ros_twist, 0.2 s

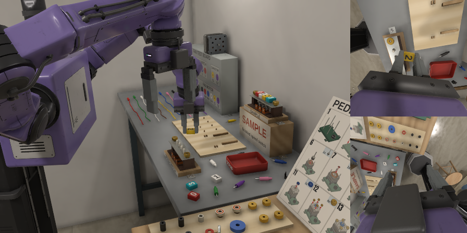R 410 -246 313, 1 0 -100, -76 -65 0, 94. L 451 91 107, 1 14 -99, 100 -5 0, 27. Base. Camera 441 -968 545, -3 94 -35, 100 1 -6

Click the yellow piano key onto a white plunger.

right_twist: {linear: {x: 0.000, y: 0.000, z: 0.000}, angular: {x: 0.00, y: 0.00, z: 0.00}}
right_gripper: {position: 0.094}
left_twist: {linear: {x: -0.062, y: -0.093, z: -0.012}, angular: {x: -0.04, y: 0.01, z: 0.71}}
left_gripper: {position: 0.018}
cmd_vel: {linear: {x: 0.000, y: 0.000}, angular: {z: 0.00}}
